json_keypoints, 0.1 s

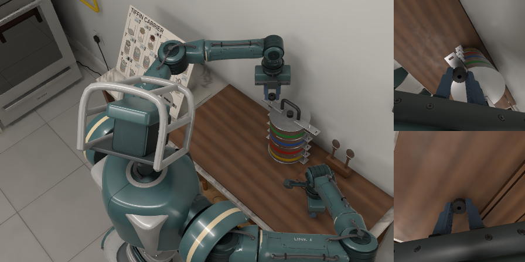R 434 -226 34, 1 0 -100, 71 70 1, 25. L 572 79 241, 0 -2 -100, 67 -74 1, 24. Base. Camera -217 -587 1378, 36 51 -78, 74 -67 -10
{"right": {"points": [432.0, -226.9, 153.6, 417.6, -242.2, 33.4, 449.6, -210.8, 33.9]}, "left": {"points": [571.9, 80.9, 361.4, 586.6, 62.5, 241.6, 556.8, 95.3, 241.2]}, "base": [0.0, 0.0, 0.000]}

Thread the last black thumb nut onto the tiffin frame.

{"right": {"points": [432.7, -227.1, 153.4, 427.1, -233.7, 33.3, 441.4, -219.7, 33.5]}, "left": {"points": [571.2, 79.0, 357.4, 577.8, 69.5, 237.5, 564.4, 84.3, 237.3]}, "base": [0.0, -0.1, 0.000]}
